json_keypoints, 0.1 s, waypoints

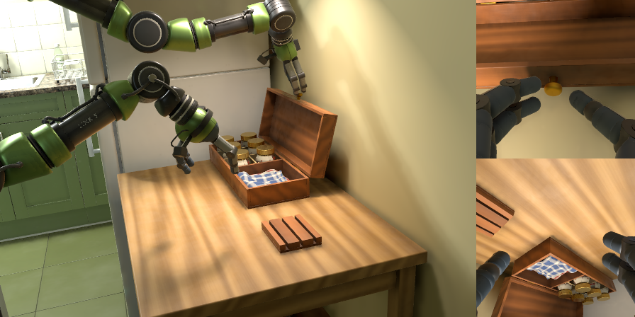R 467 -121 172, 26 34 -90, -79 62 0, 93, tips 0 -55 145, 12 54 146, -12 55 146. L 813 197 254, 27 -4 -96, 15 99 0, 28, tips 0 22 144, 12 -23 146, -12 -22 146. Base. Camera 263 -1073 522, 26 91 -33, 95 -29 -7
{"right": {"points": [435.5, -161.6, 280.3, 511.2, -155.7, 171.6, 422.4, -86.1, 172.1], "thumb": [0.0, -55.3, 145.3], "index": [11.5, 54.4, 146.4], "middle": [-11.5, 54.7, 146.3]}, "left": {"points": [780.5, 201.6, 369.1, 816.7, 220.3, 253.7, 809.7, 173.1, 253.8], "thumb": [0.0, 22.5, 144.4], "index": [11.5, -22.5, 145.6], "middle": [-11.5, -22.1, 145.9]}, "base": [0.0, 0.0, 0.000]}

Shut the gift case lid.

{"right": {"points": [435.3, -161.2, 280.3, 511.0, -154.9, 171.7, 422.5, -86.1, 171.9], "thumb": [0.0, -54.8, 145.3], "index": [11.5, 54.7, 146.5], "middle": [-11.5, 54.7, 146.4]}, "left": {"points": [782.6, 201.4, 356.4, 819.6, 220.5, 241.2, 812.4, 172.4, 241.2], "thumb": [0.0, 23.5, 145.4], "index": [11.5, -22.5, 146.6], "middle": [-11.5, -22.1, 146.9]}, "base": [0.1, 0.0, 0.000]}
